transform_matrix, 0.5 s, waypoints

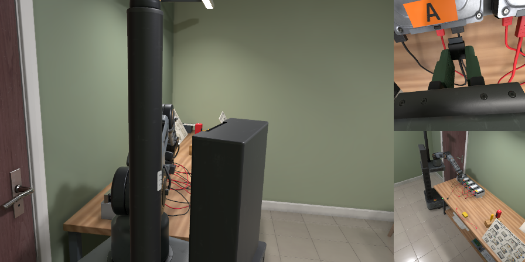R 307 -538 99, 16 5 -99, 27 -96 -1, 20. Base. Camera -312 562 598, 38 -90 -20, -92 -39 3
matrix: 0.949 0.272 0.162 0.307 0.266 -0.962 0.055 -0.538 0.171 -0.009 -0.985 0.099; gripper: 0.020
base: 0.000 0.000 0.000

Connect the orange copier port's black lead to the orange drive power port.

matrix: 0.950 0.263 0.167 0.319 0.259 -0.965 0.046 -0.534 0.173 0.000 -0.985 0.100; gripper: 0.000
